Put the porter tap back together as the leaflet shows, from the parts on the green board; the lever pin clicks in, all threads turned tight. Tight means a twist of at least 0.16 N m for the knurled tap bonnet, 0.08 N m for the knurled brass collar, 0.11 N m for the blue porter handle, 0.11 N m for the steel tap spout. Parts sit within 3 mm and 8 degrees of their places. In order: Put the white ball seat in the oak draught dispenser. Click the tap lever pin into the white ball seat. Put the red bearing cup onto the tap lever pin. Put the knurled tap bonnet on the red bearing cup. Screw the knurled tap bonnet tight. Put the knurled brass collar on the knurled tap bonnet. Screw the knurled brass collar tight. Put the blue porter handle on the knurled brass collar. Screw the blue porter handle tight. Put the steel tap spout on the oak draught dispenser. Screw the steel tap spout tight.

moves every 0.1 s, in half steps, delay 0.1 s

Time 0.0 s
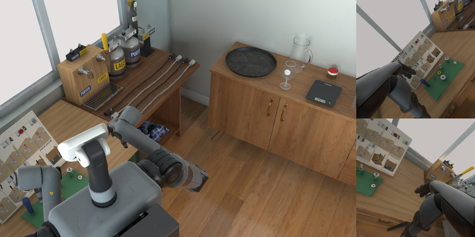C543 R430795536501600500433500574096t517487622i529606624m506607625r482607621e513784472 L367774450500600500567500426096t517513622i529394623m506393625r482393621e396796380

hold
B500500498
B500500491
B500500481
B500500471
R504500501 B500500463
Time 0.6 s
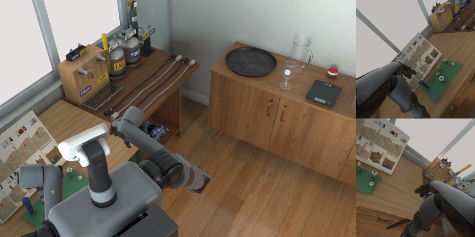C543 R435795537501600500436500576096t517487622i529606623m506607625r482607621e515784470 L369774453500600500565500424096t517513622i529394623m506393625r482393621e396796382

B500500455
L502500501 B500500448
B500500442
R503500499 B500500436
L502498501 B500500431
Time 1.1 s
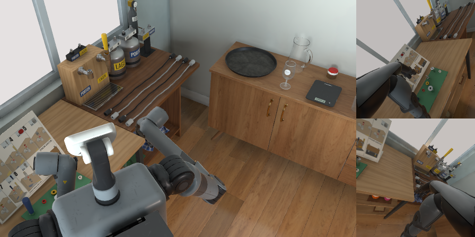C543 R469795538501600500454500589096t517487622i529606623m506607625r482607621e533784454 L385774470500600500547500412096t517513622i529394623m506393625r482393621e396796395

B500500426
B500500422
L500500500 B500500420
B500500419
B500500418
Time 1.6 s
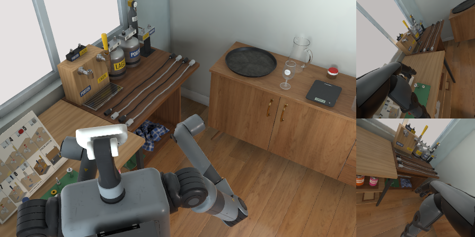C543 R508795530501600500478500598096t517487622i529606623m506607625r482607621e546784435 L410774486500600500522500402096t517513622i529394623m506393625r482393621e400796409

B500500418
B500500420
B500500424
B500500427
B500500432
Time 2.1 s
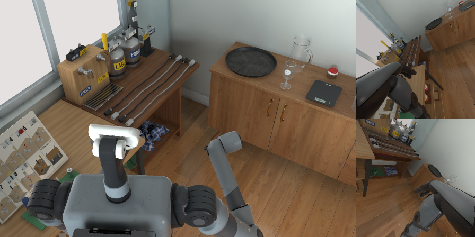C543 R548795508500600500508500600096t517487622i529606623m506607625r482607621e556784406 L441774496499600500492500400096t517513622i529394623m506393625r482393621e409796425

B500500438
B500500444
L498500499 B500500451
B500500459
B500500468
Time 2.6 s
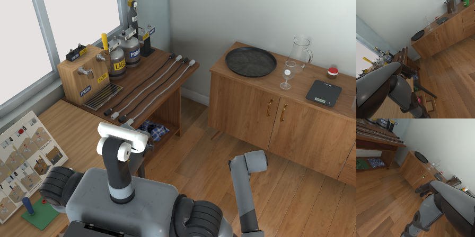C543 R572795485500600500530500595096t517487622i529606623m506607625r482607621e558784382 L465774496499600500471500404096t517513622i529394623m506393625r482393621e419796435

R497498501 B500500476
L497500501 B500500485
R499500504 B500500494
B503500499
B508500501
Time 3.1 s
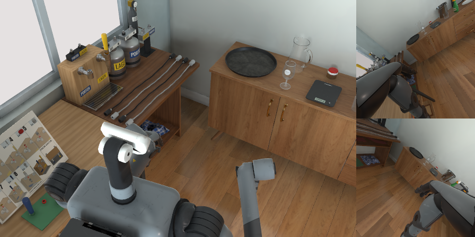C543 R578795478500600500536500593096t517487622i529606623m506607625r482607621e557784374 L472774495499600500464500407096t517513622i529394623m506393625r482393621e423796438

R499500502 B514500501
L500502504 B520500501
B526500501
B531500501
B537500501
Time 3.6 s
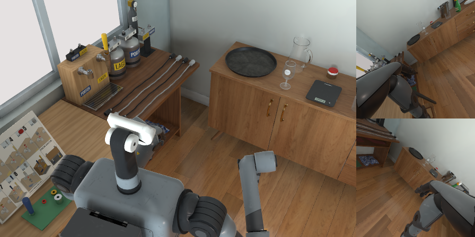C543 R582795487501600500536500593096t517487622i529606623m506607625r482607621e561784383 L475774505500600500465500406096t517513622i529394623m506393625r482393621e426796446

B542500501
B547500501
B551500501
B556500501
B560500501
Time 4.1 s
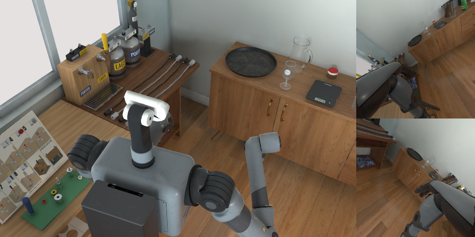C543 R590795512500600500535500594096t517487622i529606623m506607625r482607621e569784406 L484774529499600500465500406096t517513622i529394623m506393625r482393621e434796468

B563500502
B565500502
B568500502
B570500502
B571500502
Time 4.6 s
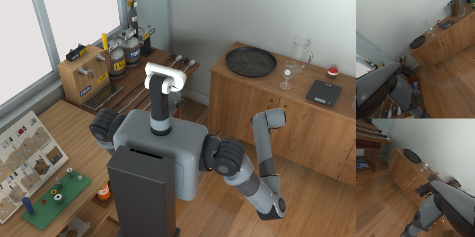C543 R602795546500600500535500594096t517487622i529606623m506607625r482607621e581784439 L496774563499600500465500406096t517513622i529394623m506393625r482393621e446796501

B572500502
B573500501
B573500501
B572500501
B570500502
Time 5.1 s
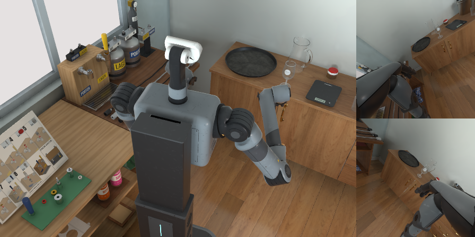C543 R615795584500600500534500594096t517487622i529606623m506607625r482607621e595784477 L509774601499600500466500406096t517513622i529394623m506393625r482393621e460796538

B569500502
B567500502
B564500501
B561500501
B558500501
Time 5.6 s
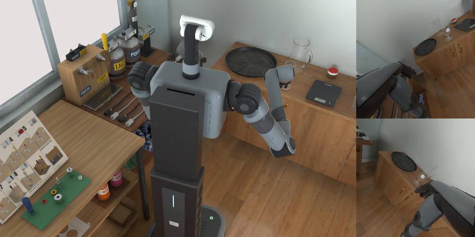C543 R627795620500600499534500594096t517487622i529606623m506607625r482607621e607784513 L521774636499600500466500406096t517513622i529394623m506393625r482393621e472796574

B554500501
B549500501
B545500501
B540500501
B534500501
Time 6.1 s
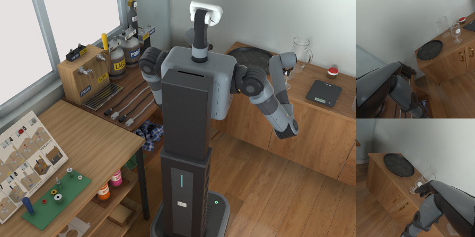C543 R636795647500600499534500594096t517487622i529606623m506607625r482607621e617784541 L529774662499600500467500406096t517513622i529394623m506393625r482393621e481796601

B529500501
B524500501
B518500500
B511500500
B505500500
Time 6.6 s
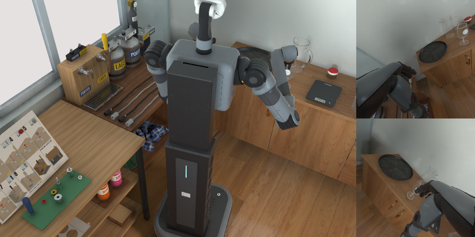C543 R640795660500600499533500594096t517487622i529606623m506607625r482607621e622784555 L534774675499600500467500406096t517513622i529394623m506393625r482393621e486796615

hold
hold
hold
hold
hold
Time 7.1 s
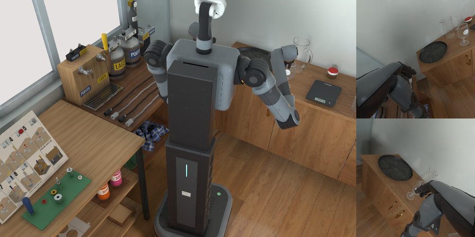C543 R640795660501600500533500594096t517487622i529606623m506607625r482607621e622784557 L533774675500600500467500406096t517513622i529394623m506393625r482393621e486796616

Lm500503500
Lm500519498r501513502
Lm500547484r504545493
Li500501500m500555461r505560469
Lm500539456r503547451
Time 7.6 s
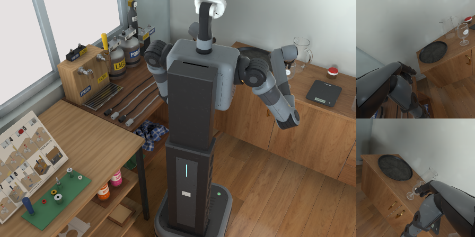C543 R640795660500600500533500594096t517487622i529606623m506607625r482607621e622784556 L534774675499600500467500406084t517513622i529394624m506430615r485426619e486796616

Lm500515469r501521456
hold
Lm500500496r500500492
Lt500499500i500503501r500500497
L493502508500498500500t500494502i499512502
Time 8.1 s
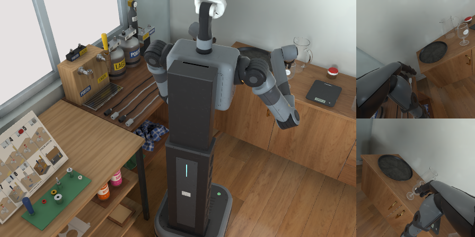C543 R640795660500600500533500594096t517487622i529606623m506607625r482607621e622784556 L534774675499600500467500406071t517513622i529395624m506456575r487460568e486796616

L484504520500494500500t500488502i498516499r500500499
L465508538500486500500t500486501i499513496
L441512557500476500500t500490499i499510490
L418512568500468500500t500492494i499511486
L400510570500464500500t500489486i499511489
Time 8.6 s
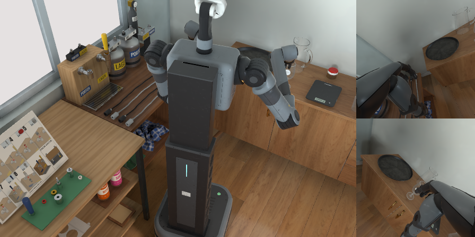C543 R640795660500600500533500594096t517487622i529606623m506607625r482607621e622784556 L524776685500600499480499402044t517497623i527417617m506456575r487460567e485796617

L389506559502460501500t500489485i499510494
L382502548502456501500t500490490i499508499
L377496534502452501500t500490496
L375490520501450503500t500497500i500504499m500500499
L375484503499448502500t500501500i500501500
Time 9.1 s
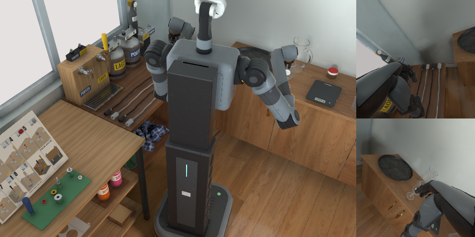C543 R640795660500600500533500594096t517487622i529606623m506607625r482607621e622784556 L492777698500600500521500402020t517480608i526431609m506456575r487460567e480796620

L374478490500444500500t500498500e511496510
L377474474502442501500t500496499e554492509
L384474457501440503500t500497499i500502499e570486517
L391470443499438504500t500500499i500499500m500500501e565480526
L396468434497436503500t500499500i500499500e552476534
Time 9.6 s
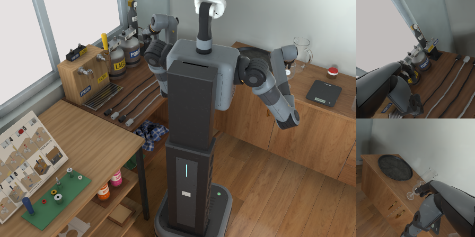C543 R640795660500600500533500594096t517487622i529606623m506607625r482607621e622784556 L458770692501600501568500427017t517477607i526432609m506456574r487460567e487794624

L402472424497434501500e536476536
L406474414499432502500e520480537
L412480408499430504500e507484534
L416486403497430503500e491488531
L419494400497432501500e477494523
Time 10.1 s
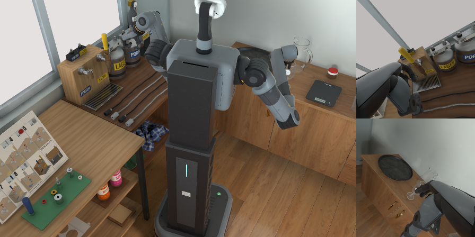C543 R640795660500600500533500594096t517487622i529606623m506607625r482607621e622784556 L433764670501600500598499481017t517476608i526431609m506456575r487460567e495788634

L423502397499434502500e467500515
L423512395499438502500e460508504
L425520396497444501500
L426524398497452501500e470502506
L426528398499458502500e492484529
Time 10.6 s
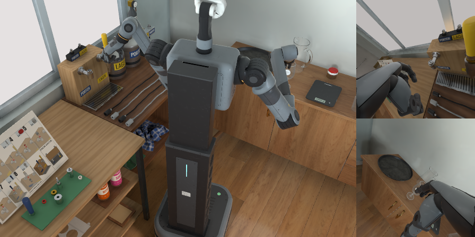C543 R640795660500600500533500594096t517487622i529606623m506607625r482607621e622784556 L412767641501600500593499537017t517476608i526431609m506456575r487460567e486789638

L429532397499464504500e498472546
L432534396497470503500e486464557
L436536396497474501500e469462557
L441538393497478501500e449480528
L444540390497482503500
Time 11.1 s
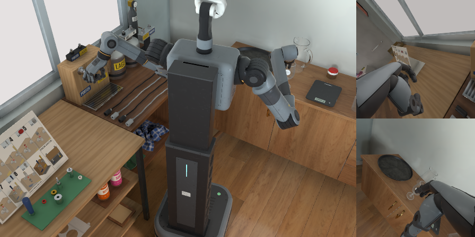C543 R640795660500600500533500594096t517487622i529606623m506607625r482607621e622784556 L393776613501600501578498563017t517476608i526431609m506456575r487460567e480781650

L450540388497484503500
L457542384499486502500
L464542384499490502500e440528448
L470544385499492502500e452534433
L475546382499492502500e458528434
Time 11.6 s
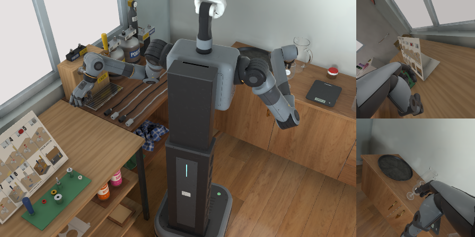C543 R640795660500600500533500594096t517487622i529606623m506607625r482607621e622784556 L381789579501600501569499573017t517476608i526431609m506456575r487460567e459787639

L482548381497492501500e463522439
L488550381497494501500
L497550382499496502500
L503550382499496502500
L507552383497496501500e507526411
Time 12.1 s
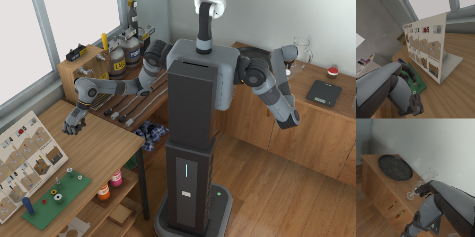C543 R640795660500600500533500594096t517487622i529606623m506607625r482607621e622784556 L378803547501600501565499576017t517476608i526431609m506456575r487460567e450792622

L512554385497496501500e535534387
L519552390e533524404
L521548401499498502500
L516538427
L510524455
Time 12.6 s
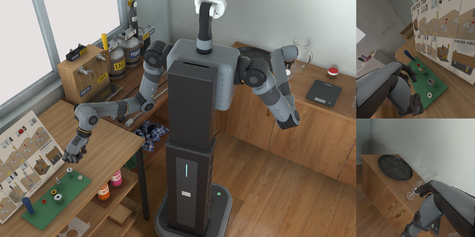C543 R640795660500600500533500594096t517487622i529606623m506607625r482607621e622784556 L383817520501600501563499578017t517476608i526431609m506456575r487460567e455796600

L506512479
L503504492
hold
hold
hold
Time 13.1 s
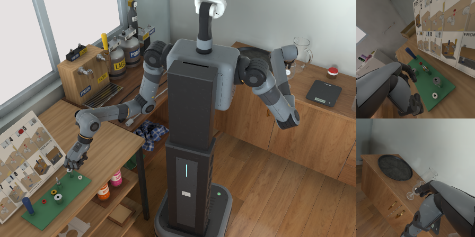C543 R640795660500600500533500594096t517487622i529606623m506607625r482607621e622784556 L383818517500600500563500578017t517476608i526431609m506456575r487460567e456796598

hold
hold
L499508502
L498522506
L495540509
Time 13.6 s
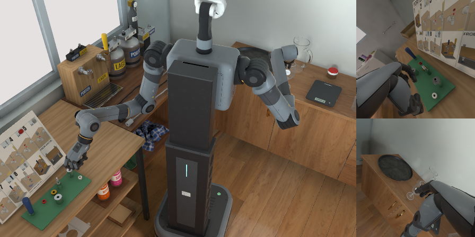C543 R640795660500600500533500594096t517487622i529606623m506607625r482607621e622784556 L383820517500600500563500578017t517476608i526431609m506456575r487460567e456796599

L493556512
L492568516
L492572516
L496564511
L499552504
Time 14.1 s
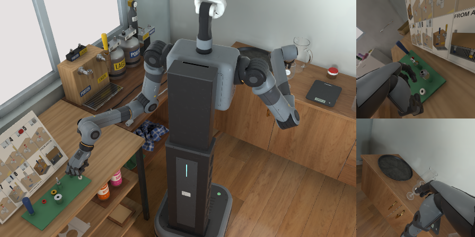C543 R640795660500600500533500594096t517487622i529606623m506607625r482607621e622784556 L381836521500600500563499578017t517476608i526431609m506456575r487460567e459797601

L500536500
L500524500
hold
L500502500
hold
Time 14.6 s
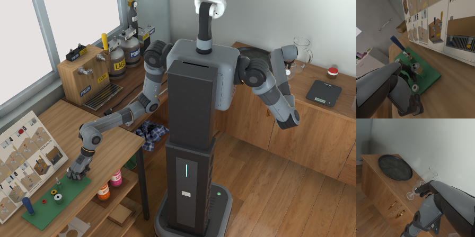C543 R640795660500600500533500594096t517487622i529606623m506607625r482607621e622784556 L381844521500600500563500578017t517476608i526431609m506456575r487460567e460797602

hold
hold
hold
hold
L500504500
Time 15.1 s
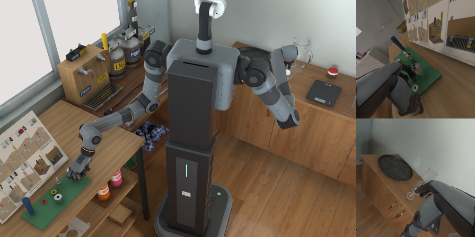C543 R640795660500600500533500594096t517487622i529606623m506607625r482607621e622784556 L381844521500600500563500578017t517476608i526431609m506456575r487460567e460797602

L500506500
hold
hold
hold
hold
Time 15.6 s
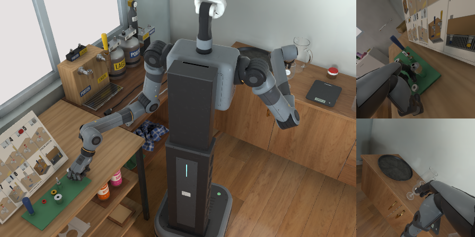C543 R640795660500600500533500594096t517487622i529606623m506607625r482607621e622784556 L381844521500600500563500578017t517476608i526431609m506456575r487460567e460798602

hold
hold
hold
L500498500
L501496498
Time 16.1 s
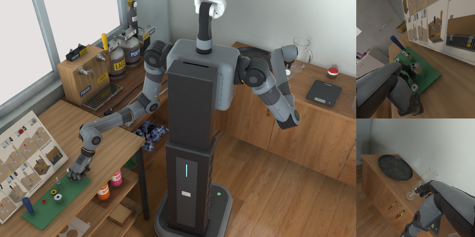C543 R640795660500600500533500594096t517487622i529606623m506607625r482607621e622784556 L381844521500600500563500578017t517476608i526431609m506456575r487460567e460798602

L501498496
L502500494
L501502496
L501504498
L500504500
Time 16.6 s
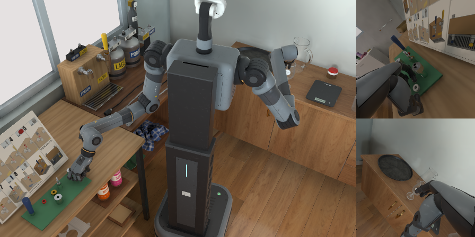C543 R640795660500600500533500594096t517487622i529606623m506607625r482607621e622784556 L381844520500600500563500578017t517476608i526431609m506456575r487460567e460798601

hold
hold
Lt500497500i500503500
Lt500495500i500505500
hold
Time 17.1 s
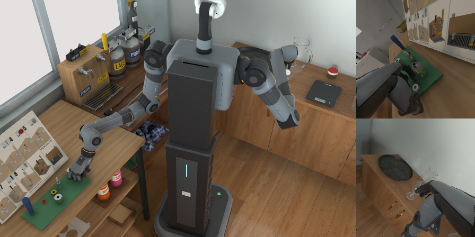C543 R640795660500600500533500594096t517487622i529606623m506607625r482607621e622784556 L381845520500600500563500578015t517475608i526432609m506456575r487460567e460798601

Li500505500
Li500505500
Lt500498500i500505500
Lt500498500i500505500
Lt500497500i500505500
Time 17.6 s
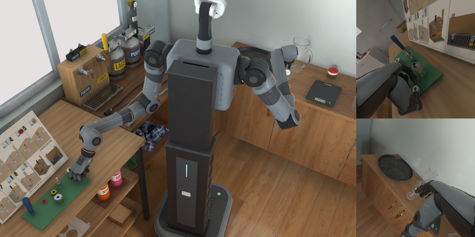C543 R640795660500600500533500594096t517487622i529606623m506607625r482607621e622784556 L381845520500600500563500578006t517471608i525440609m506456575r487460567e460798601

Lt500497500i500505500
Lt500500499i500502499m500500499
Lt501497498i500503497m500500497r500500498
Li500503497r500500497
Lt501495498i500505498m500500497r500500497
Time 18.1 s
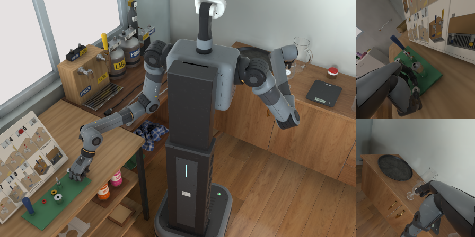C543 R640795660500600500533500594096t517487622i529606623m506607625r482607621e622784556 L381845520500600500563500578005t517470608i525442609m506456573r487460565e460798601

L500494500m500500497r500500497
L500486500m500500497r500500497
L498482499m500500497r500500497
L498480499
L500478500m500500497r500499498
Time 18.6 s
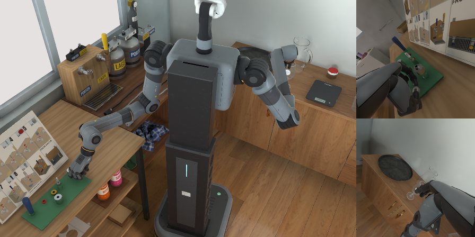C543 R640795660500600500533500594096t517487622i529606623m506607625r482607621e622784556 L381842520500600500563500578005t517470608i525443610m506456569r487460561e460797601

L500478500
L500486500
Lm500500498r500499499
hold
hold
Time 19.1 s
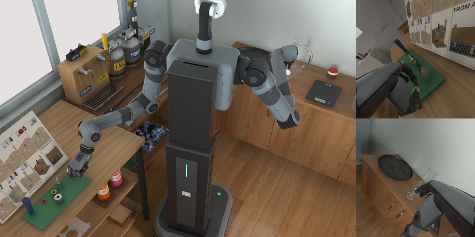C543 R640795660500600500533500594096t517487622i529606623m506607625r482607621e622784556 L381838520500600500563500578005t517470608i525443610m506456565r487458559e460797601

L503486503
L506466507500502500500
L508436514500506500500
L507410522500510500500e495500509
L499394538500514500500
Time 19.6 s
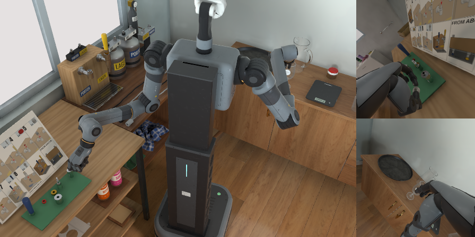C543 R640795660501600500533500594096t517487622i529606623m506607625r482607621e622784556 L383828522500600500565500576005t517470608i525443610m506456565r487458558e461798602

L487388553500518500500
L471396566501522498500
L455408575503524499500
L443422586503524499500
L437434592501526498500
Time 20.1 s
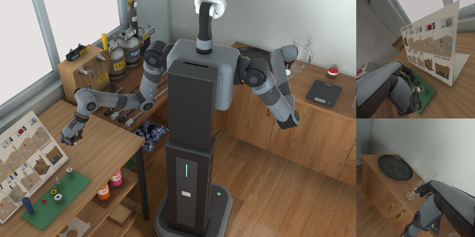C543 R640795660500600500533500594096t517487622i529606623m506607625r482607621e622784556 L374799542500600500580500560005t517470608i525443610m506456565r487458558e452796604

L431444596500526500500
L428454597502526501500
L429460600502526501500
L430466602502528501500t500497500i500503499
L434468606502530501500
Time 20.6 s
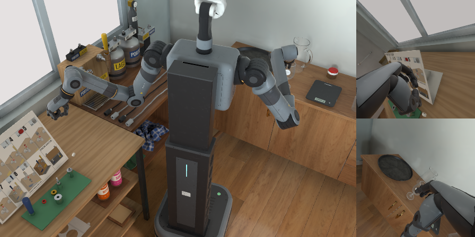C543 R640795660500600500533500594096t517487622i529606623m506607625r482607621e622784556 L357787566500600500591500541000t518466606i524447607m506456565r487458558e443792607

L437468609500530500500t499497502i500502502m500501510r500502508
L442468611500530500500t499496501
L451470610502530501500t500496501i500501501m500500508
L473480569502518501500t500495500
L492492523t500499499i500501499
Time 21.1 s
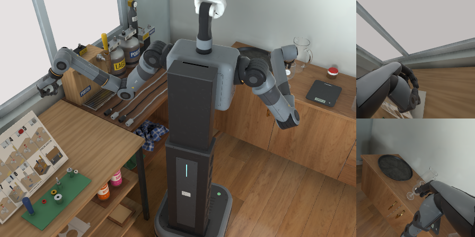C543 R640795660500600500533500594096t517487622i529606623m506607625r482607621e622784556 L341779596501600499599499514000t517462608i524449609m506457575r487460566e433785613

Lt501498498i500503498m500500498r500500499
L501500498500500500500t501498498m500500497r500500498
L507502492500490500500t500500499i500500499m500500498
L514506484500476500500t500507501i501491500m500500501r500499500
L533516467500454500500t500514502i502483501m500500502r500500502
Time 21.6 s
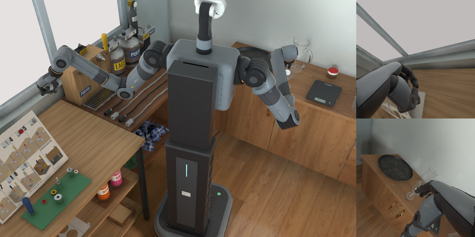C543 R640795660501600500533500594096t517487622i529606623m506607625r482607621e622784556 L342778595501600500598499519000t517462607i524449608m506456573r487460564e433785614

L555526448500434500500t500514501i502484501
L570536432500422500500
L578544422498416499500t500504499
L577552413498416499500
L570558407498418499500
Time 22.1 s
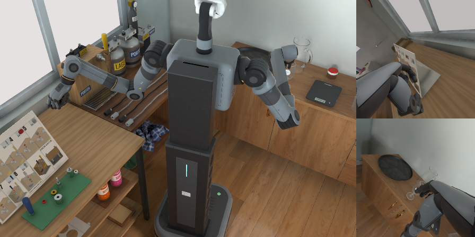C543 R640795660501600500533500594096t517487622i529606623m506607625r482607621e622784556 L359788579500600501565500576016t517476608i526431609m506456574r487460566e443790617

L562564401498420499500
L552568398499422497500
L544572397499428497500e493504472
L536574396498432499500
L527580397498434499500
